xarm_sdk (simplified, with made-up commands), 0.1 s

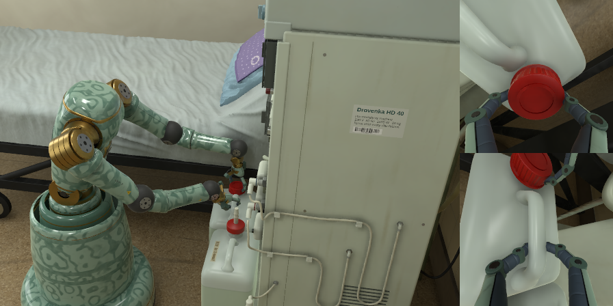R 512 170 284, 39 56 -73, 85 9 52, 12, tips 0 -10 96, 0 13 96. L 506 295 279, 0 3 -100, -78 62 2, 50, tips 0 30 95, 0 -30 94. Camera 701 -1324 1441, -12 84 -53, 99 15 3
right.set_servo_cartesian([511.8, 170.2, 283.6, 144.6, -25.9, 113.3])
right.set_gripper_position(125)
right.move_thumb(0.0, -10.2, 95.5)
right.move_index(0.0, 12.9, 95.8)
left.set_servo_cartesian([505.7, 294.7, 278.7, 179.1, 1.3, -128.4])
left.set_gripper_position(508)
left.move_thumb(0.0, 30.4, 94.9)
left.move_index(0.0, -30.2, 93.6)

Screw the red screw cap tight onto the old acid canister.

right.set_servo_cartesian([511.8, 170.7, 283.5, 144.6, -25.9, 113.4])
right.set_gripper_position(0)
right.move_thumb(0.0, 15.1, 77.0)
right.move_index(0.0, -22.9, 67.0)
left.set_servo_cartesian([505.7, 294.9, 278.3, 179.0, 1.2, -128.4])
left.set_gripper_position(358)
left.move_thumb(0.0, -4.6, 83.9)
left.move_index(0.0, 13.8, 70.6)
